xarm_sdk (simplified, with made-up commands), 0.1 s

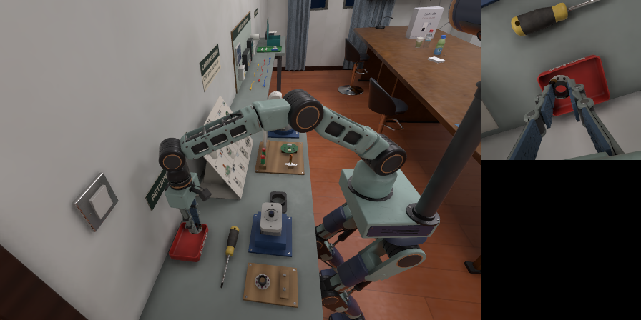R 649 157 91, -1 0 -100, 21 98 0, 25. Base. Camera 438 657 731, 7 -79 -61, -100 -3 -7
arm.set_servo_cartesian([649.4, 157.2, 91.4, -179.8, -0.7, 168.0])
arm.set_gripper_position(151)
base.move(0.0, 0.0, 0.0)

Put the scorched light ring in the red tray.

arm.set_servo_cartesian([658.4, 157.4, 87.3, -180.0, -0.5, 171.5])
arm.set_gripper_position(132)
base.move(0.0, -0.1, 0.0)
